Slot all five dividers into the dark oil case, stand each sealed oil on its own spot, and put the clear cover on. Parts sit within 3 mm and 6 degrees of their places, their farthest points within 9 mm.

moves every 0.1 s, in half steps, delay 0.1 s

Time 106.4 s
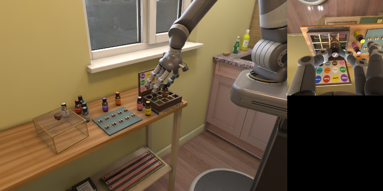C527 R527599477483597515418494443015t500480675i530600675m500518678r470597676e600459439

hold
R500498500
hold
hold
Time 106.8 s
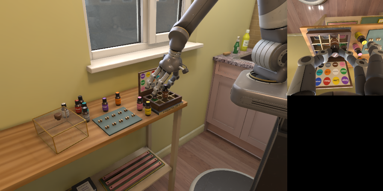C527 R528602477483597516418495443015t500480675i530600675m500518678r470597676e598460438

hold
R501504502498500501500
R502512503
R501524502499500503500
R500534500
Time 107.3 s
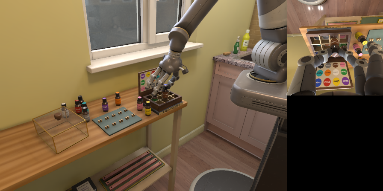C527 R528603477483597515418494443015t500480675i530600675m500518678r470597676e597460439

R502538499
R502538499
R500528500
R500518500
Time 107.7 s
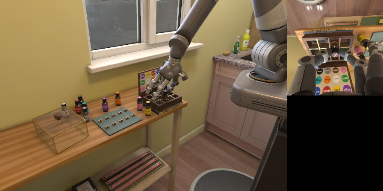C527 R528610477482597515418494443015t500480675i530600675m500518678r470597676e590463440

hold
hold
R501502502t500514495i500499500m500478491
R501504502t500505498m500492497
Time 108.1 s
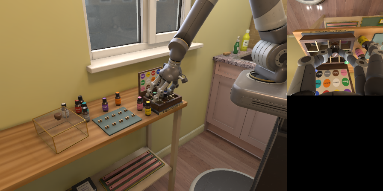C527 R528614477482597515418494443015t500480675i530600675m500518678r470597676e588464441

Rt500499500i500501500m500501500
Rt500498500i500501500m500502500
Rt500496500m500502500
Rt500496500m500503500
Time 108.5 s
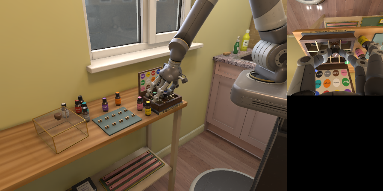C527 R528614477482597515418493443019t500479675i530600674m500520678r470597676e588464441

Rt500496500
Rt500498500
R500492500t500494500i500512492m500506500r500513492
R500476500t500486500i500514491m500514500r500520488
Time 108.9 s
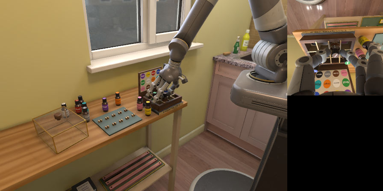C527 R528614477482597515418494443026t500475675i530600675m500523678r470597676e588464441

R511462498i500515490r500520487
R539462495500496500500i500514489r500514489
R563478493498494501500i500511491
R574514491498492501500r500503497
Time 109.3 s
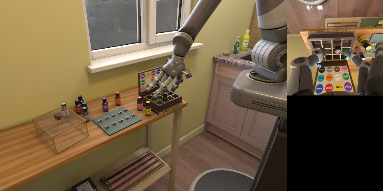C527 R533607476481597514419493442051t500462675i530618662m500536678r470617664e596460440

R563544493498492501500i500504497e495502512
R535556496497494499500e464512517
R515556498499496498500i500501499r500506495e450520530
R507554500500496500500e453522539
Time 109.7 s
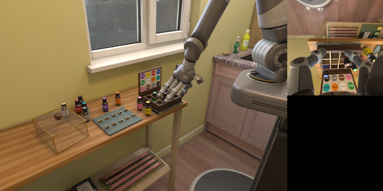C527 R544616475480597512422492438053t500461675i530625657m500537678r470615665e598460444

R504544500
R501532502r500505496
R493516509r500505496
R488504514r500505496
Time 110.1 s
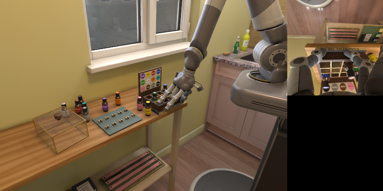C527 R545625475480597512423492436053t500461675i530625657m500537678r470618663e589464451

R485498518r500505496
R485498518
R480498521t500499501
R476498526r500502498
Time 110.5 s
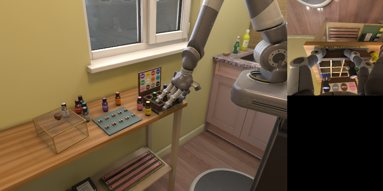C527 R543625477480597511423492437053t500461675i530625657m500537678r470623658e587466453

R475498529
R479500524
R478500522m500502500
R482498520
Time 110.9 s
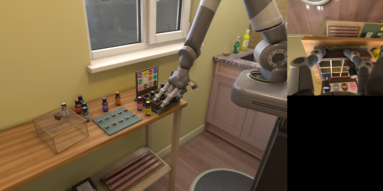C527 R540625481480597511423492436053t500460676i530625657m500536678r470623659e586467455

R490496511
R499490498
R502472496m500502501
R502452496
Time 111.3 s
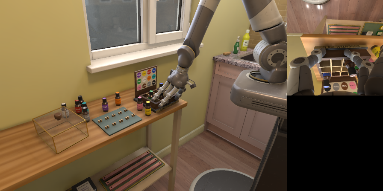C527 R539624483480597512423492436054t500460676i530625657m500537678r470623659e586466455

R502430496
R503414498m500499500
R505408497
R503412498
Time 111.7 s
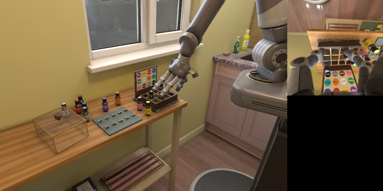C527 R539607482479597512423491436055t500460676i530625657m500538679r470623659e599460447

R502432499
R500456500
R500480500
hold
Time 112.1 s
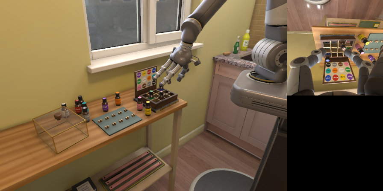C527 R540594481479597512423491436055t500460676i530625657m500538679r470623659e615455445

hold
hold
B500500504
B500500511
B500500519
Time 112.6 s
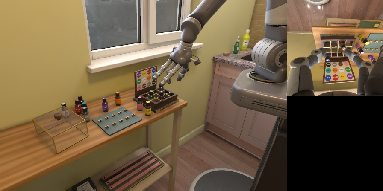C527 R540594481480597512423492436054t500460676i530625657m500538679r470623659e616455444

B500500526
R499500498 B500500533
B500500539
B500500545
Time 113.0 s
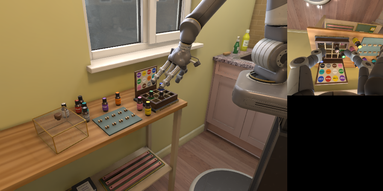C527 R536594473479597510429491431054t500460676i530625657m500538679r470623659e615455442

B500500551
B500500557
B500500562
R501500497 B500500566
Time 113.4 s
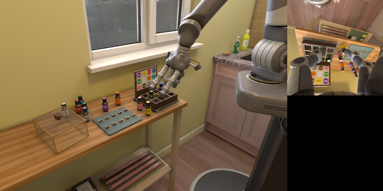C527 R531594456477597507440492420054t500460676i530625657m500538679r470623659e614455438

B500500570
B500500574
B500500577
B500500579
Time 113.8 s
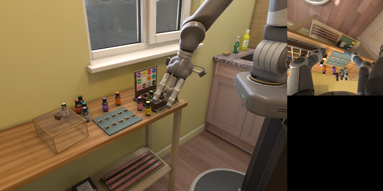C527 R529594430477597502459492409054t500460676i530625657m500538679r470623659e613455431

B500500581
B500500582
B500500582
B500500582
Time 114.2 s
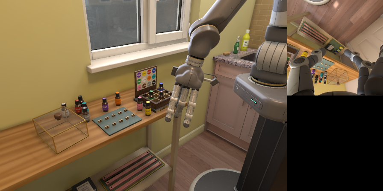C527 R533594402477597496482492402054t500460676i530625657m500538679r470623659e615455423

B500500581
B500500580
B500500577
B500500574
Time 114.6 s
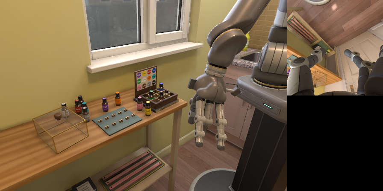C527 R545594375479597490508492401054t500460676i530625657m500538679r470623659e618455416

B500500571
B500500567
B500500563
B500500558
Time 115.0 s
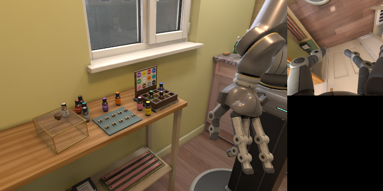C527 R558594357481597486527492404054t500460676i530625657m500538679r470623659e623455411

B500500552
R498500501 B500500546
B500500539
B500500533
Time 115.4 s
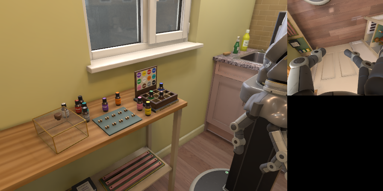C527 R574594342484597483545492411054t500460676i530625657m500538679r470623659e626455408

B500500526
B500500520
R498498501 B500500512
hold
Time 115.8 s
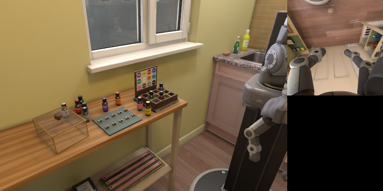C527 R582594337485597482552492415054t500460676i530625657m500538679r470623659e629455407

R498500501 B504500499
B512500494
B522500489
B531500485
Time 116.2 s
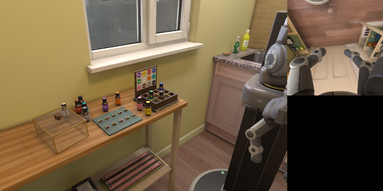C527 R580594335485597481552492415054t500460676i530625657m500538679r470623659e627455405

B539499482
B546499478
B553499477
B558499474
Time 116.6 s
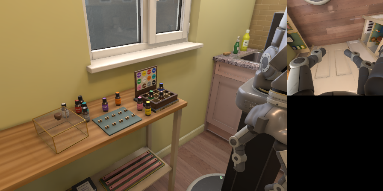C527 R564594326484597482547492412054t500460676i530625657m500538679r470623659e614455394

R497500499 B562498471
B566498469
B567498470
B567498470
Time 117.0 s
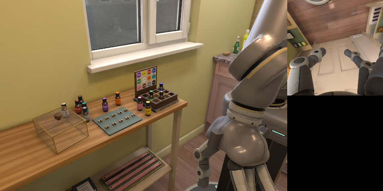C527 R539594316483597483541492409054t500460676i530625657m500538679r470623659e592455377

R501500502 B566498471
B564498472
B561498473
B556499475
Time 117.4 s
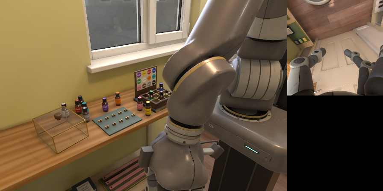C527 R504594304482597485531492405054t500460676i530625657m500538679r470623659e566455361

B550499478
B543499480
B535499484
B526499489
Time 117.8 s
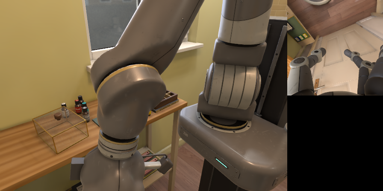C527 R482594298481597487525492403054t500460676i530625657m500538679r470623659e546455350

R503498501 B517500493
B508500497
B502500494
B500500486
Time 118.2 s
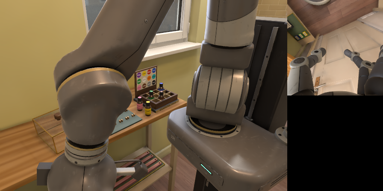C527 R470594296481597487522492403054t500460676i530625657m500538679r470623659e538455347

B500500474
B500500463
B500500453
R499500503 B500500445
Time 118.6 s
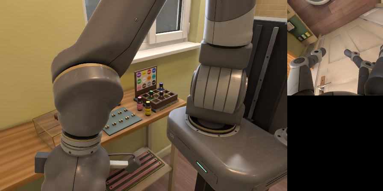C527 R465594302479597489515492401054t500460676i530625657m500538679r470623659e536455348

B500500437
B500500431
B500500427
B500500425
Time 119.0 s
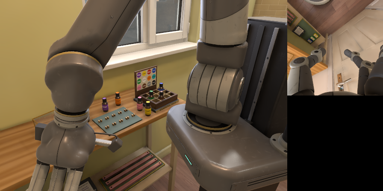C527 R455594322478597493496492400054t500460676i530625657m500538679r470623659e533455353

B500500424
B500500425
B500500428
B500500433
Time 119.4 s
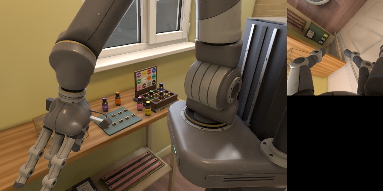C527 R447594348477597498473492404054t500460676i530625657m500538679r470623659e531455360

B500500440
B500499448
B500499458
B500499468
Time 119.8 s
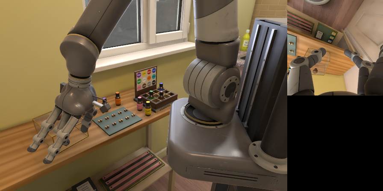C527 R446594369477597502455491411054t500460676i530625657m500538679r470623659e530455366

B500499479
R501500497 B499499490
hold
hold
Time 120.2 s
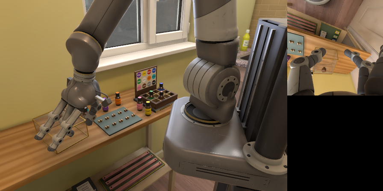C527 R446594377477597504449491414054t500460676i530625657m500538679r470623659e530455368

hold
hold
hold
R508488514500502500500 B500500500
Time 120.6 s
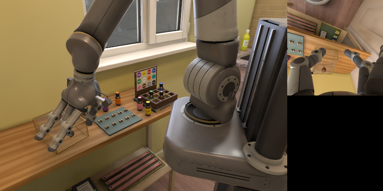C527 R447594377477597504449492414054t500460676i530625657m500538679r470623659e531455368

R514478531499504498500
R527480558498512497500
R539490581498518497500
R544498595497522495500
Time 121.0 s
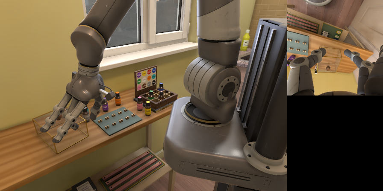C527 R450591384478597504445492417054t500460676i530625657m500538679r470623659e536455371

R544498597499524494500
R544500597499526494500
R546500598496526493500
R545500599496526493500
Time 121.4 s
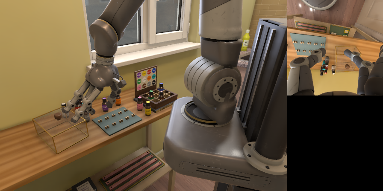C527 R459590403482598505433492426054t500460676i530625657m500538679r470623659e539454375

R545502599499526494500
R546502598499526494500
R545500599497524495500
R546500601495524496500
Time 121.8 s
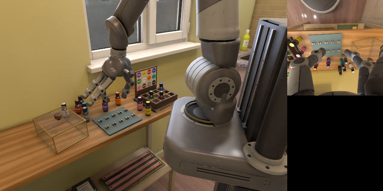C527 R470590424487599505419492441054t500460676i530625657m500538679r470623659e535455376

R546502601497526495500
R546506598497526495500e429518521
R545514596495524496500
R542526594495524496500
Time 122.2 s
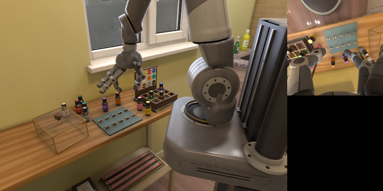C527 R480590446491600503409493459054t500460676i530625657m500538679r470623659e522458380

R541538589495526496500
R535556575496524498500
R527570554497520499500
R515562529499512498500
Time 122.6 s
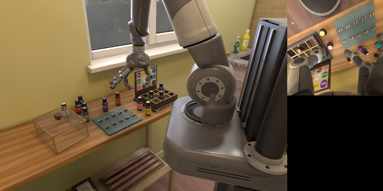C527 R491599468494600499402494479054t500460676i530625657m500538679r470623659e505466394

R504544511
R500522500
hold
hold
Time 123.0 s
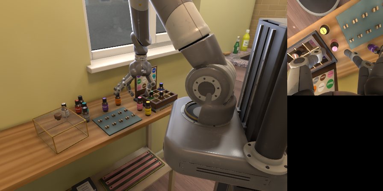C527 R493610472495600499401495484054t500460676i530625657m500538679r470623659e499472402

hold
R499516498t500505500m500495500r500502498e489510504
R499532498t500513500m500487500
R497536499m500487500
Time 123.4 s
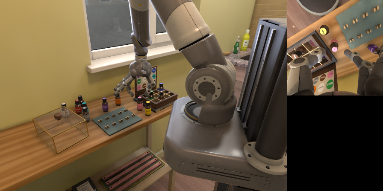C527 R493611472495600499401495484053t500461676i530625657m500537679r470623659e498473402

R500528500t500513500m500487500
R502516499t500513500m500487500
Rt500504499i500499501m500495498r500502498
Rt500510497i500495504m500486495r500499500
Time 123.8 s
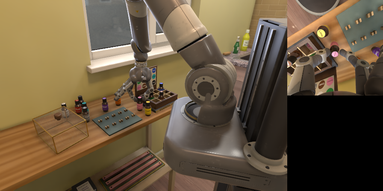C527 R493617472495600499401495484026t500474676i530625657m500523679r470622659e496476405

Rt500515494i500493506m500477490r500497503
Rt500519492i500492506m500472487r500494505
Ri500492506r500494505
R500496500i500492506r500493505
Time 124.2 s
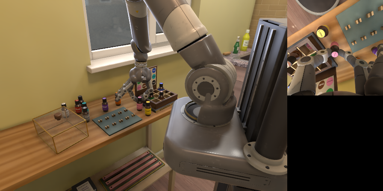C527 R493617472495600499401495484016t500479676i530620661m500517677r470618663e496476405

R500480500500502500500t500518493i500492505r500494504
R500460500500504500500i500492505r500495503
R510434501500510500500i500492505r500494504
R524418505501518497500i500492505r500494504e528468458
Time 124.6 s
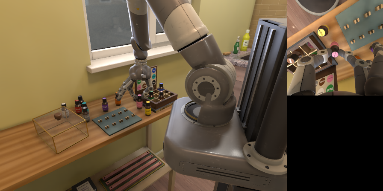C527 R493613472495600499401495486015t500479675i530609669m500517677r470609669e498474403

R550428510501522497500i500492505r500494503e528472469
R574452514501522497500i500491504r500498501e529480490
R582482517499522498500r500498501e521492508
R575504516499518498500i500496502r500497502
